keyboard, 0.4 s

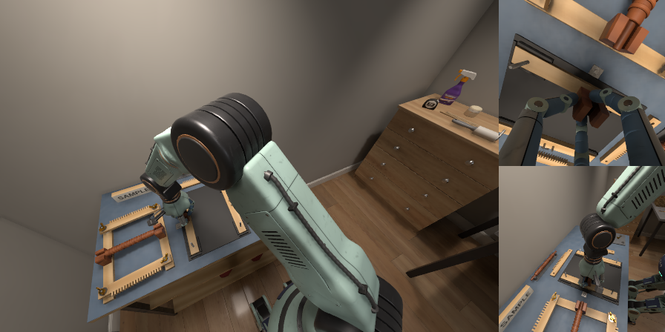R -253 643 312, 0 100 1, -42 0 91, 21, tips 0 -14 145, 19 10 146, -18 10 147. Base. Camera 710, 0 74 67, 100 0 0

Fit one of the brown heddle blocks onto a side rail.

> d3 f13 s2 i2 e1 j1 x15 thumb 0 -2 1 middle 0 1 0
